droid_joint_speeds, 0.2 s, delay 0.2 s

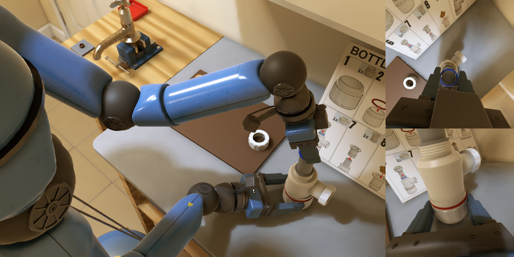R joints -21 -9 81 -87 -46 -79, 528 -212 30, 87 -43 -24, -44 -90 0, 67. L joints -43 39 76 -1 -95 0, 545 -220 212, 25 -23 -94, -68 -73 -1, 39. Torso joints 698. Camera 135 -481 884, 30 54 -79, 81 -58 -9

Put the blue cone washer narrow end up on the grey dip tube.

[0.00, 0.00, 0.00, 0.00, 0.00, 0.00, 0.38, 0.00, -0.01, -0.06, 0.00, 0.07, 0.00, 0.64, 0.000]
